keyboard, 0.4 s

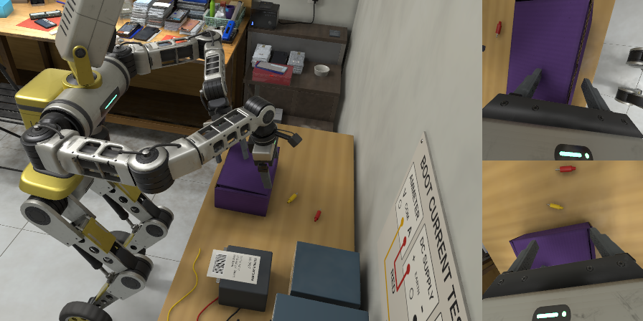R 120 745 848, 23 97 11, -20 16 -97, 100. L 12 796 955, 28 87 -41, -90 38 20, 78. Base. Camera 878, 3 65 76, 100 -5 0

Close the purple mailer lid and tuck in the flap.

R> a48 r18 s73 i13 q1 l2 L> f2 x1
